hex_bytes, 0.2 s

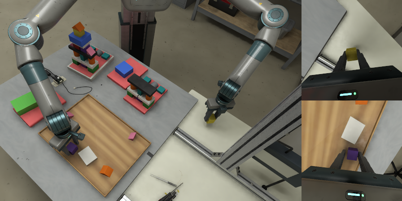R -268 982 376, 0 100 0, -48 0 -88, 52. L 427 948 558, 1 100 0, 99 -1 16, 38. Base. Camera 1015, 9 82 56, 99 -11 0

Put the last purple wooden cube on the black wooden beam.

80080181A800800800981800800800800800800FFF800800800
